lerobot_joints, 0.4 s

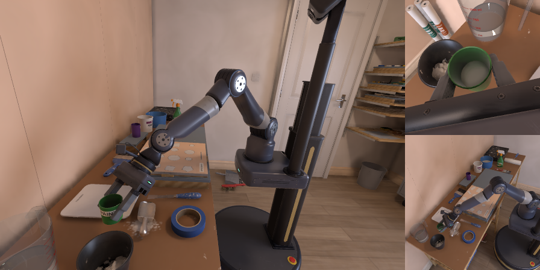R joints -40 59 58 36 16 -44, 618 508 123, 48 61 -63, 79 -61 2, 54. Torso joints 433. Base. Camera 410 901 484, -4 -94 -34, -100 2 7
{"j1.pos": -39.5, "j2.pos": 58.8, "j3.pos": 57.8, "j4.pos": 36.3, "j5.pos": 16.0, "j6.pos": -44.0, "grip.pos": 49, "t1.pos": 432.5, "forward.pos": 0.0, "left.pos": 0.0, "turn_left.pos": 0.0}

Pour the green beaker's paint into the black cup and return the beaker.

{"j1.pos": -43.8, "j2.pos": 63.4, "j3.pos": 46.1, "j4.pos": 6.8, "j5.pos": 22.5, "j6.pos": -20.6, "grip.pos": 45, "t1.pos": 432.6, "forward.pos": 0.0, "left.pos": -0.2, "turn_left.pos": 0.0}
